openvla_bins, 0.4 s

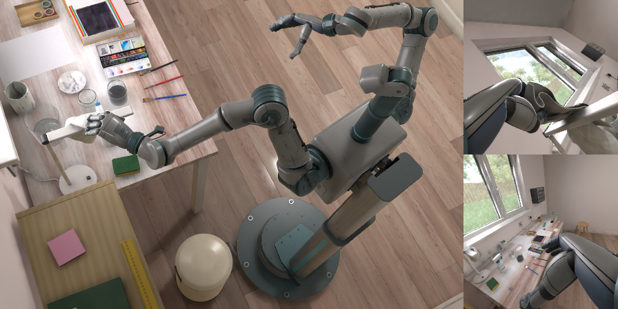R 153 -342 1417, -68 59 43, -51 -81 29, 93, tips 15 -10 122, 21 103 119, 4 105 123, -13 105 119, -28 101 98. L -399 -87 1359, -83 -2 55, 40 67 63, 0, tips 16 -45 119, 22 -58 122, 4 -55 122, -12 -51 120, -28 -53 107. Camera 2404, 10 -43 -90

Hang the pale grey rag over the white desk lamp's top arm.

128 128 128 128 128 128 255 128 128 128 128 128 128 128 128 128 128 128 128 128 128 128 131 154 149 127 131 126 1 128 128 128 128 128 128 128 128 128 128 128 128 128 128 128
